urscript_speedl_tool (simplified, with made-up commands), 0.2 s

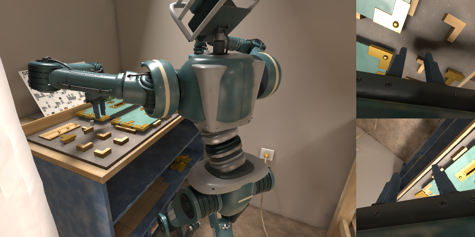R 109 233 1080, 0 100 0, -89 0 -45, 60. L -366 364 920, -1 100 0, -27 0 -96, 34. Base. Camera 461, 0 39 92, 100 1 0

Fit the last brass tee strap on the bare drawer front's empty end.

right: speedl(in_tool([0.000, 0.000, 0.000, 0.00, 0.00, 0.00]), a=5)
right: rq_move(115)
left: speedl(in_tool([-0.133, 0.201, 0.005, 0.00, 0.04, 0.33]), a=5)
left: rq_move(176)
set_base([0.000, 0.000, 0.00])
